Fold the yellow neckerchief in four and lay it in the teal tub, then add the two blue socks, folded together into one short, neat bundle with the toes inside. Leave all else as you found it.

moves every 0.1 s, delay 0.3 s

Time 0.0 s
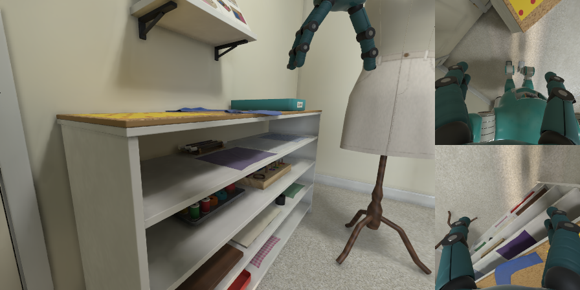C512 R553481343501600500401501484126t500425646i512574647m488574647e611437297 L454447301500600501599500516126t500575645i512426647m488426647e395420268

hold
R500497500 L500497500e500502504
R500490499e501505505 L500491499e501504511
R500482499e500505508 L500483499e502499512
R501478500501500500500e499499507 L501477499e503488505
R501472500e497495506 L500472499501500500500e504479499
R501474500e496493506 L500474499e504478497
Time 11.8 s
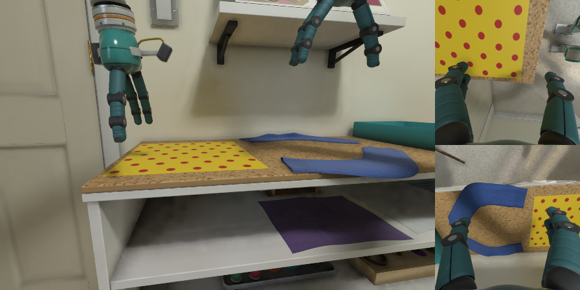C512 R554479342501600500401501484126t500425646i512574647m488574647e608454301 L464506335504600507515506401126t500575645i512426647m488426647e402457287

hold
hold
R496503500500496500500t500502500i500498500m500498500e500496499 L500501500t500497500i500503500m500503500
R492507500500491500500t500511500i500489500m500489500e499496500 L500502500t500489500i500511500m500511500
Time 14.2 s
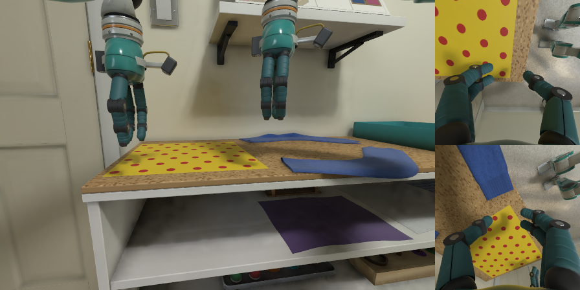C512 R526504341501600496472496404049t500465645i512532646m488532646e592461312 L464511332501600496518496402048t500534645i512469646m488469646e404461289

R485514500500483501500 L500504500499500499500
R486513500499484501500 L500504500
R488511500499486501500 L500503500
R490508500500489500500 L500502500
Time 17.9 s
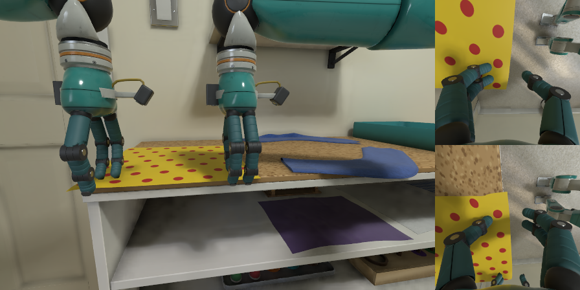C512 R508526324501600496517495402050t500466646i512533646m488533646e582472316 L458524316501600496517496402049t500534645i512466646m488469646e392466281

hold
Lm500498500
Rt500503499
Lm500498500
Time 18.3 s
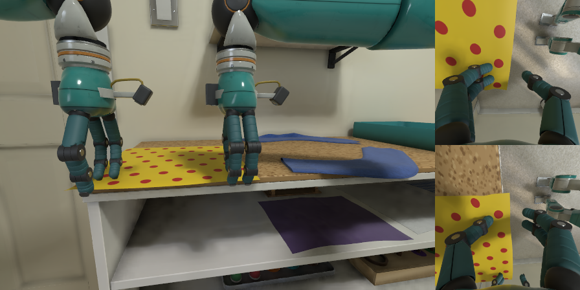C512 R508526324501600495517495402049t500467646i512533646m488533646e582472316 L458524316501600495517495402049t500534645i512467646m488469646e392466281

Lm500498501
Rt500502500
R499503497 L499503497i500503501
R498503494t500501500 L498503494
R498503493 L497503492
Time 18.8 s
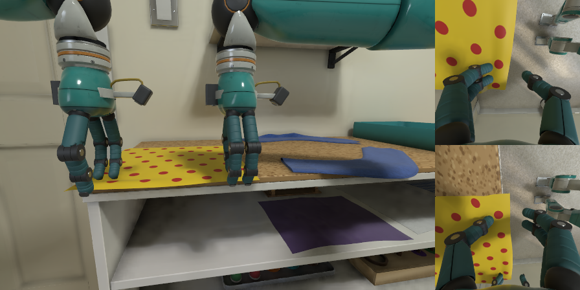C512 R508526324501600495517495402048t500467645i512533646m488533646e582472316 L458524316501600495517495402049t500534645i512468646m488467646e392466281

R497503493 L496503492i500502500
R498503494 L497504494
L498504496
Li500502500m500501500
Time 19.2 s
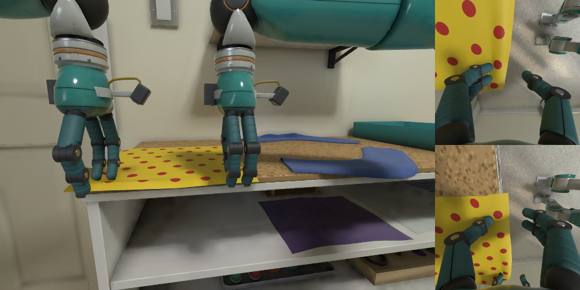C512 R507526322501600495517495402050t500466645i512533646m488533646e581472316 L458524314501600496517496402050t500534645i512468647m488465647e391466280

Lm500502499
Li500501499
Lm500503499
Rt500502501 Lm500501500
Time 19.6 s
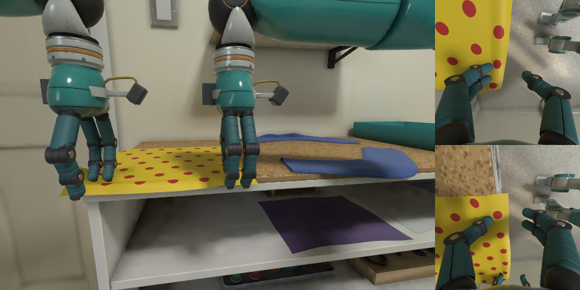C512 R507526321501600495517495402050t500466645i512533646m488533646e581472316 L457524313501600496517496402050t500534645i512468647m488465647e391466280

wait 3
Lm500501501
Rt500502500 Li500501501
L499503498
R500504498 L500503497
R500501497 L500501496
R500498498 L500498497i500501500
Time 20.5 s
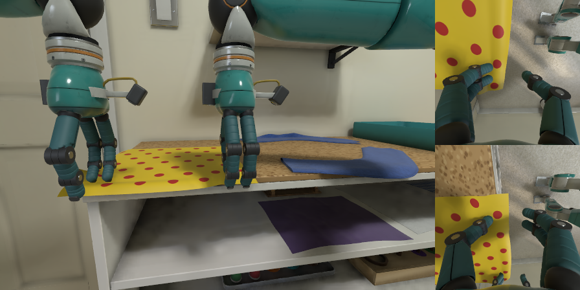C512 R507526321501600495517495402050t500466646i512533646m488533646e581472316 L457524313501600495517495402050t500534645i512468646m488467646e391466280

R500498498504499500500 L499498498503500501500
R500501498512500501500t500500499 L500500498511500502500
R501504498516500502500t500499499 L500504497516500503500i500499500
R501506498517500503500t500498500 L500506498518500503500
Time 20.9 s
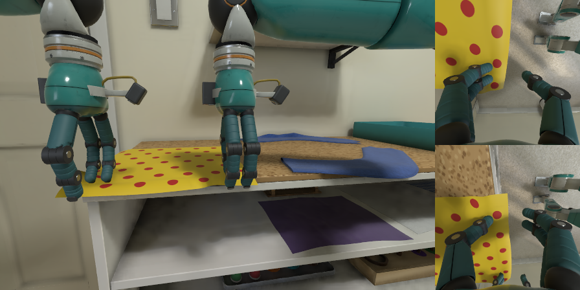C512 R507525321501600495517495402048t500467646i512533646m488533646e581472316 L457524312501600495517495402049t500534645i512468647m488467647e390465279

R501506499518500503500 L501506499518500503500m500499500
R500506499518500503500 L500505498518500503500
R500506501518500503500 L499505501518500503500e497502498
R499506505518500503500 L499506506518500503500e501504501
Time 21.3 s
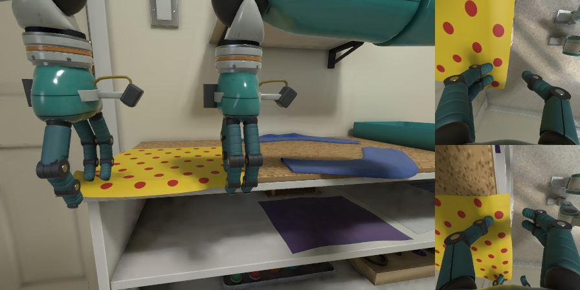C512 R507527320497598519517519403049t500466645i512533646m488533646e584472315 L457525311496598519517519403049t500534645i512467647m488468647e388465277

R499506508518500502500 L499506509518500503500
R499507509518500502500 L498507509517500503500
R498504511513500502500 L498505511513500502500
R498502513506500501500 L498502515
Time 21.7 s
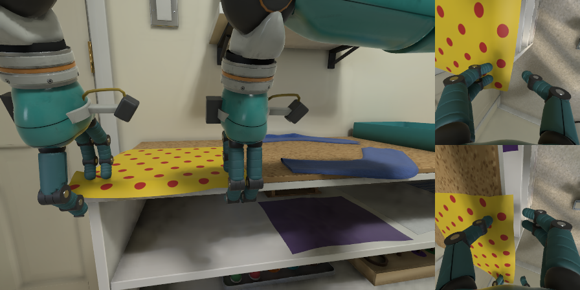C512 R507529322492589544516545412050t500466646i512533646m488533646e584474315 L457528313492589544516545412050t500534645i512467647m488467647e388468277

R498500512 L498500514
hold
R500500501
hold
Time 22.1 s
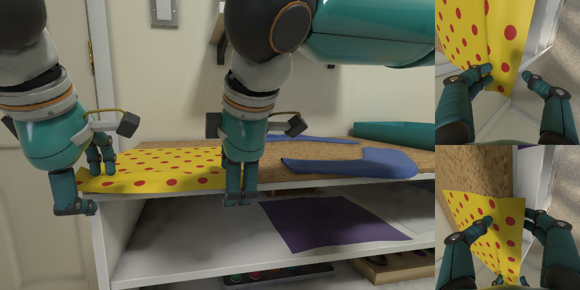C512 R506531327490581557515558420050t500466646i512533646m488533646e583476315 L456529319490582557514558420050t500534645i512467647m488467647e388470277

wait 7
Lt500499500i500501500m500501500
L500500499t500495500i500505500m500506500
L501500498
L501499497t500495500i500505500m500506500
L501498497t500499500i500501500m500501500
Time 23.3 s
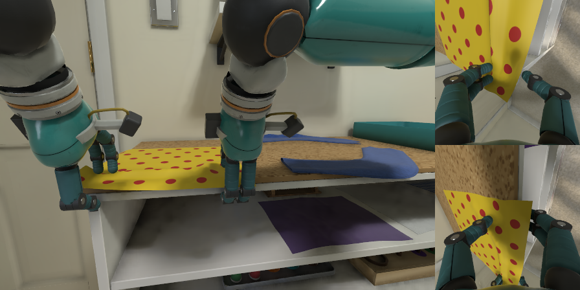C512 R506531328490581557515558420050t500466646i512533646m488533646e584476315 L456529320490582557514558420049t500533645i512467647m488467647e388470277

L500498498t500496499i500504499m500504499
L500499498t500497500i500503500m500503500
Li500503499m500503499
Lt500495499i500505499m500505499
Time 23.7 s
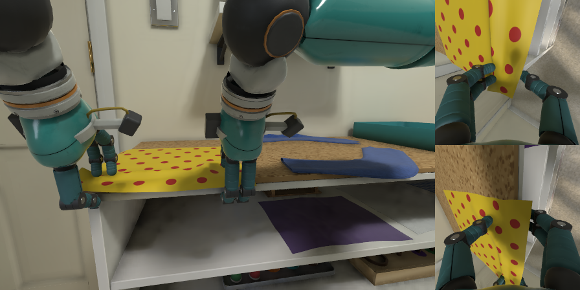C512 R506531328490581557515558420050t500466646i512533646m488533646e584476315 L456528319490582557514558420040t500529645i512472647m488473647e388470277

L500500500t500500501i500501500m500501500
Lt500501500m500499500
hold
Lt500501500
Lt500496500i500504500m500504500
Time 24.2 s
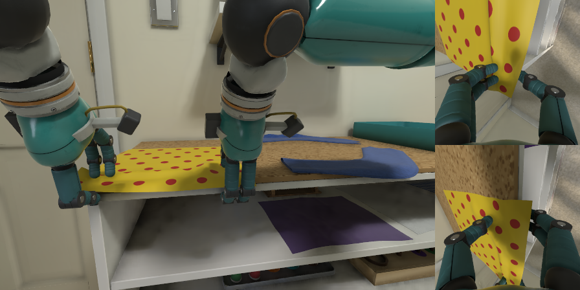C512 R506531328490581557515558420050t500466646i512533646m488533646e584476315 L456528318490582557514558420033t500526645i512476646m488476646e388470277

L500501499t500498500i500501500m500502500
L500503499t500494498i500504499m500504499
L500502498t500499500i500500501m500499500
L501500497t500497500i500503500m500502500
L501500497t500500501m500502501
L501500498t500499500i500503499m500502500
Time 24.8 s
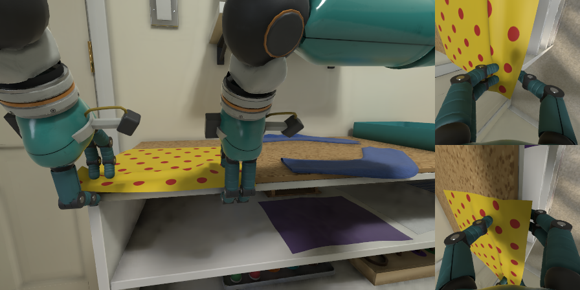C512 R506531328490581557515558420050t500466646i512533646m488533646e583476315 L456529318490582557514558420027t500522645i512478646m488478646e388471277

L500499498m500502500
Lt500497499i500503499
Lt500494499i500505499m500504499
Lt500492498i500506499m500506499
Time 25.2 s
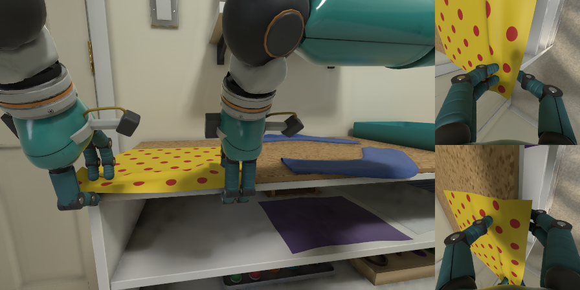C512 R506531328490581557515558420050t500466646i512533646m488533646e584476315 L456528317490582557514558420026t500521645i512478647m488478647e388471277

hold
Lt500498499m500504499
L500501500t500501501i500503500m500502500
L500501500500500500500t500502501i500502500m500501500
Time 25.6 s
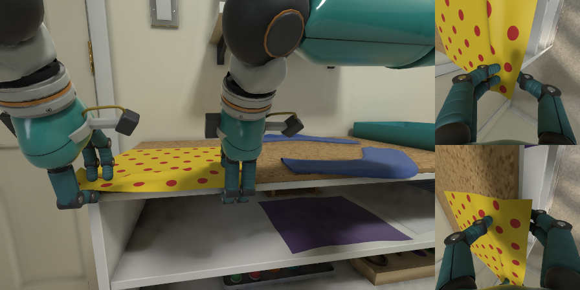C512 R506531328490581557515558420050t500466646i512533646m488533646e584476315 L456528317490582557514558420016t500515644i512482646m488482646e388470277

Lt500502501i500501500
hold
R500498500t500505500i500495500m500495500 L500499500t500500501i500502500m500502500
R500492499e500492501 L500491500t500496499i500505499m500504499
R500486498t500505500e500488501 L500484501t500494498i500506498m500506498e501487500
R500485498t500506500i500495500m500495500 L500485503t500493497i500506498m500505498
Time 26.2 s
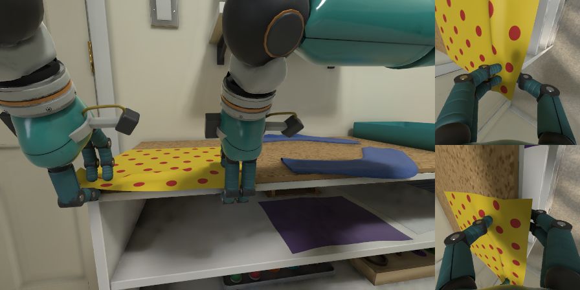C512 R506530328490581557515558420049t500466646i512532646m488532646e583476315 L456528317490581557514558420016t500516644i512483646m488483646e388470277

R500486498t500506500i500501500m500495500 L499491505t500496499i500504499m500504499
R500490499t500506500m500495500 L499497506t500497500i500503500
R500492501t500506500m500495500 L499498506t500503503i500499502m500499502
R500495503t500506500i500501500m500495500 L500499504t500501503i500500502m500500502
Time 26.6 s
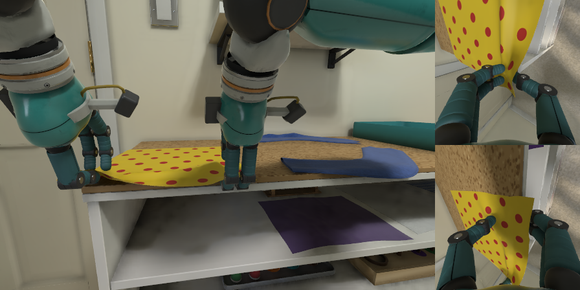C512 R506524327490581557515558420036t500473646i512527646m488526646e583472315 L456522318490582557514558420003t500509642i512489644m488488644e388466277

R499497505t500506500m500495500 L500500502t500500503i500501502m500501502
R499500504t500506500m500495500 Lt500497501i500503501m500503501
Rt500506500m500495500 Lt500495500i500505500m500505500
Rt500506500m500495500 Lt500494500i500506500m500505500
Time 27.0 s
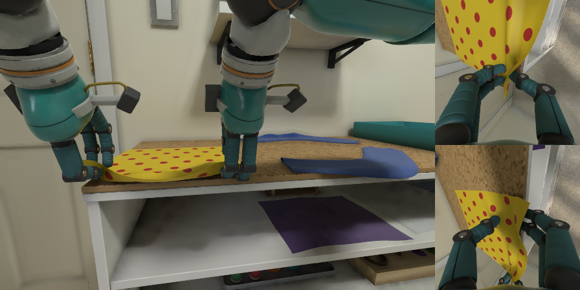C512 R506522328490581557515558420028t500480646i512530647m488521646e584470315 L456522320490582557514558420004t500510645i512489646m488489646e388466277

Rt500506500m500495500 Lt500495500i500506500m500506500
Rt500506500m500495500 Lt500495500i500506500m500505500
Rt500506500m500495500 Li500507499m500507499
Rt500506500m500495500 Lt500495498i500505498m500504498
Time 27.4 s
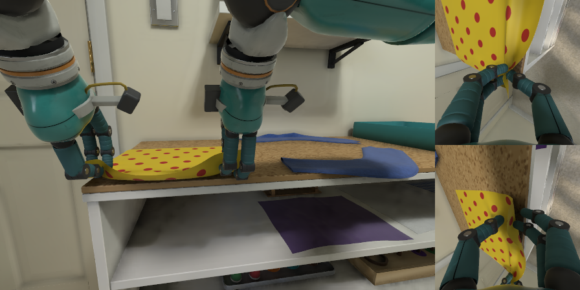C512 R505522329490581557515558420018t500488646i512530647m488515647e584470315 L456522320490582557514558420000t500506646i512493648m488492647e388466277

Rt500506500m500495500 Lt500491496i500508497m500507497
Rt500506500m500495500 Lt500487494i500510495m500510496
Rm500495500 Lt500487494i500511495m500510496
Rm500495500
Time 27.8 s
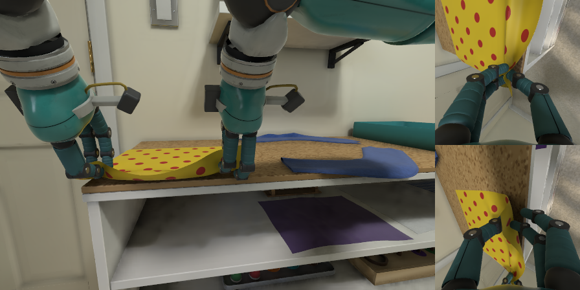C512 R505522329490581557515558420008t500495646i512530647m488510647e584470315 L456522320490582557514558420000t500506647i512494648m488494648e388466277

Rm500493499
Rm500492499
Rt500504498i500499500m500496498
Rt500508496i500496499m500494497
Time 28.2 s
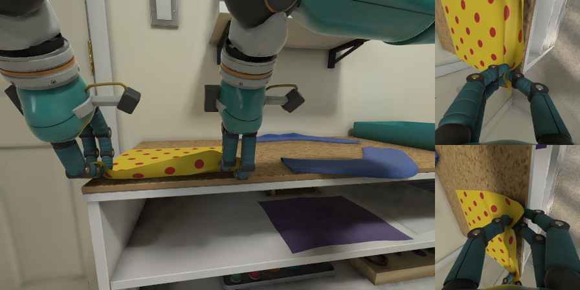C512 R505522329490581557515558420005t500496647i512530647m488508648e584470315 L456522320490582557514558420000t500505647i512495648m488494648e388466277

Rt500511495i500493499m500491496
Rt500511495i500493499m500490496
hold
Rm500489495
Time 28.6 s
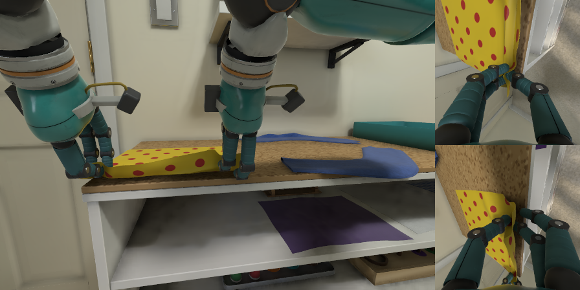C512 R505522329490581557515558420001t500499646i512527646m488508648e584470315 L456522320490582557514558420000t500505647i512495648m488494648e388466277

hold
hold
hold
hold
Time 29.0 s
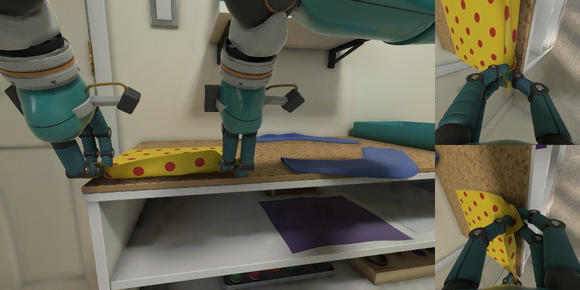C512 R505522329490581557515558420000t500500645i512522645m488508648e584470315 L456522320490582557514558420000t500505647i512495648m488494648e388466277

Ri500499500
hold
hold
hold
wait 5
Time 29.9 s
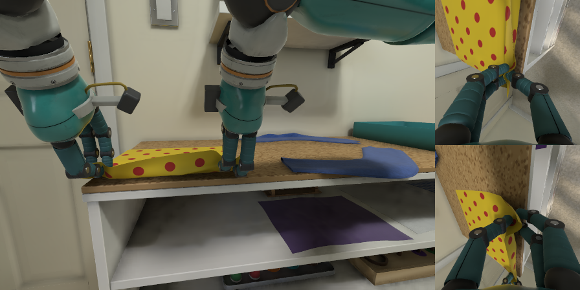C512 R505522329490581557515558420000t500500645i512521645m488508648e584470315 L456522320490582557514558420000t500505647i512495648m488494648e388466277

hold
hold
hold
hold
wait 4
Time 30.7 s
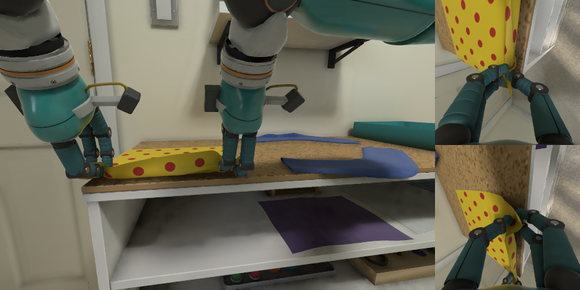C512 R505522329490581557515558420000t500500645i512521645m488508648e584470315 L456522320490582557514558420000t500505647i512495648m488494648e388466277

hold
hold
hold
hold
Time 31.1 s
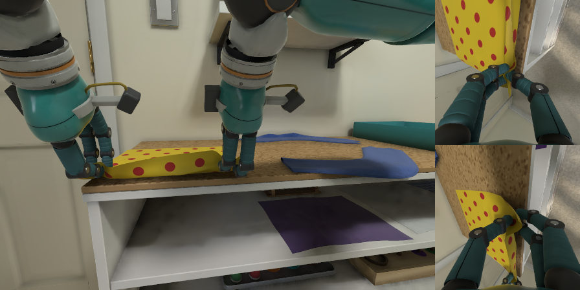C512 R505522329490581557515558420000t500500645i512521645m488508648e584470315 L456522320490582557514558420000t500505647i512495648m488494648e388466277

hold
hold
hold
hold
hold
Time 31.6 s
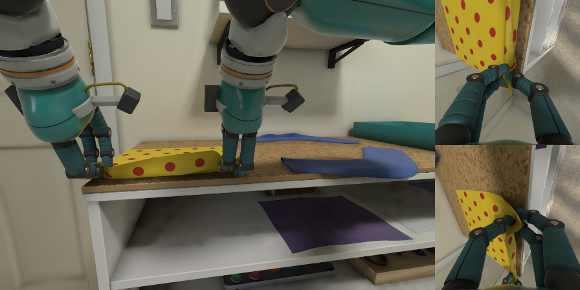C512 R505522329490581557515558420000t500500645i512521645m488508648e584470315 L456522320490582557514558420000t500505647i512495648m488494648e388466277

hold
hold
hold
hold
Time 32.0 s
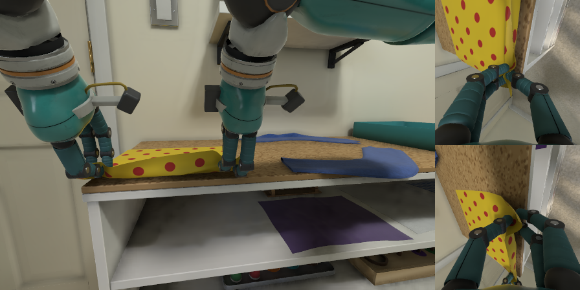C512 R505522329490581557515558420000t500500645i512521645m488508648e584470315 L456522320490582557514558420000t500505647i512495648m488494648e388466277

hold
hold
hold
hold
hold
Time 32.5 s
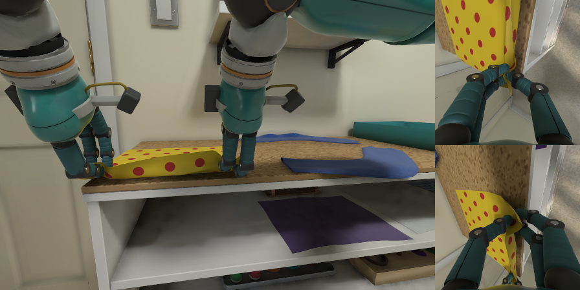C512 R505522329490581557515558420000t500500645i512521645m488508648e584470315 L456522320490582557514558420000t500505647i512495648m488494648e388466277

hold
hold
hold
hold
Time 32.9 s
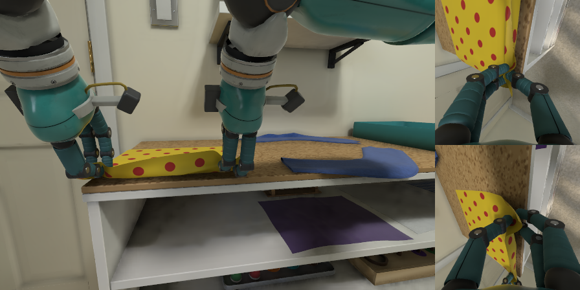C512 R505522329490581557515558420000t500500645i512521645m488508648e584470315 L456522320490582557514558420000t500505647i512495648m488494648e388466277

hold
hold
hold
hold
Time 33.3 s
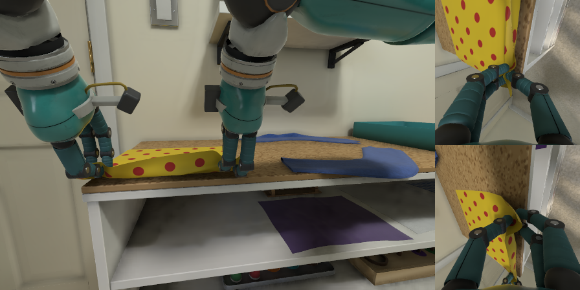C512 R505522329490581557515558420000t500500645i512521645m488508648e584470315 L456522320490582557514558420000t500505647i512495648m488494648e388466277

hold
hold
hold
hold
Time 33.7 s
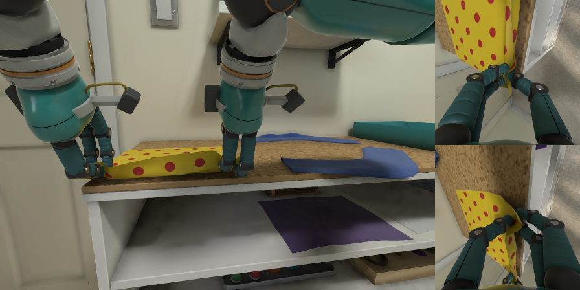C512 R505522329490581557515558420000t500500645i512521645m488508648e584470315 L456522320490582557514558420000t500505647i512495648m488494648e388466277

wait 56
Rt500507496
hold
hold
hold
hold
hold
hold
hold
hold
R500500499
R500500498
hold
hold
hold
hold
hold
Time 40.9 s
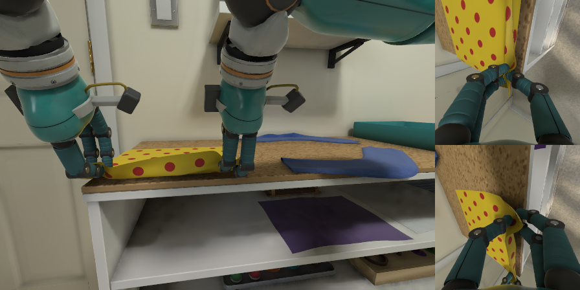C512 R505522328490581557515558420000t500500645i512521645m488508648e583470315 L456522320490582557514558420000t500505647i512495648m488494648e388466277

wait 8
R500494504496500499500 L499493504496500499500
R499488509492500499500 L498485509492500499500
R498480514489500499500 L497478515489500498500
R497475518487500498500 L497473520487500498500
R495471524485500498500 L496470525486500498500
R494471528485499498500 L495471529485500497500
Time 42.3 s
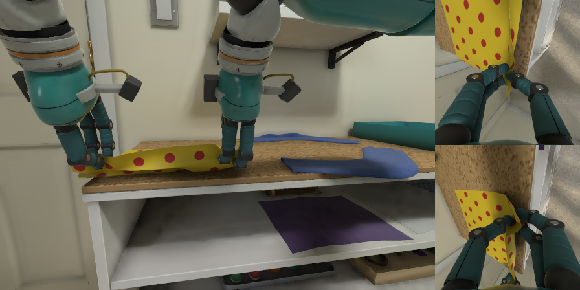C512 R505518331492587549515550415000t500500645i512521645m488508648e584466315 L455517323491587549515549414000t500505647i512495648m488494648e388462276

R494475533485499498500 L494476534485500497500
R495480534486500498500 L494480535486500497500
R496489522491500499500 L496489522
L499496508498500500500
